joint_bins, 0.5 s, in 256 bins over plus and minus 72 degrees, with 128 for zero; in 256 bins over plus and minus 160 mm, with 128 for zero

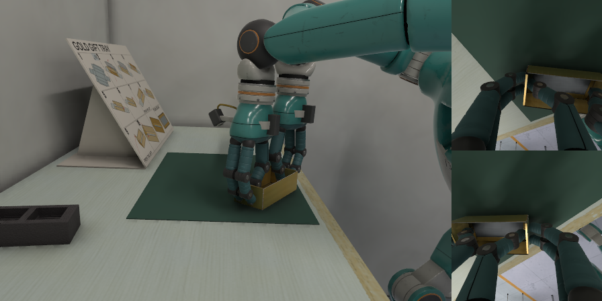R joints 137 41 -101 84 110 -71 -153, 559 -1 29, 5 4 -100, -76 -65 -6, 2, tips 0 -9 144, 12 11 145, -12 11 145. L joints 130 39 -95 62 -76 81 -89, 648 73 23, 5 5 -100, -74 -67 -7, 0, tips 0 7 145, 12 -7 146, -12 -7 146. Torso joints 316. Base. Camera 801 589 234, -21 -94 -25, -98 21 3

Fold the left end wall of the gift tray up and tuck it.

137 131 132 125 136 118 128 41 128 120 129 128 133 129 128 132 129 128 128 128 128 128 128 129 0 128 128 128 128 128 128 128 128 128 128 128 128 128
